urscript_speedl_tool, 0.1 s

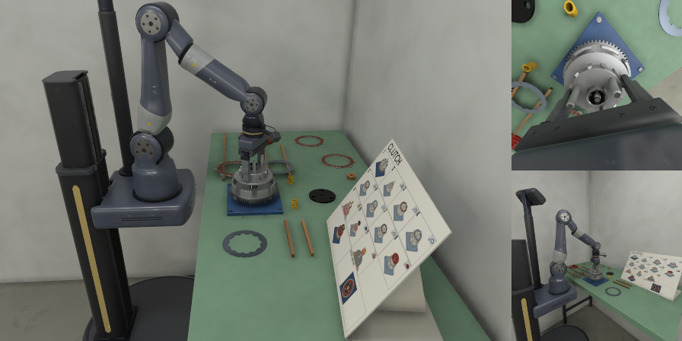R -8 551 1119, -1 100 0, -44 0 -90, 89. Base. Camera 653, 0 44 90, 100 0 0

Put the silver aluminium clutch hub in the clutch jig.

speedl(in_tool([-0.001, -0.001, 0.044, 0.00, 0.00, 0.00]), a=5)
rq_move(88)
set_base([0.000, 0.000, 0.00])
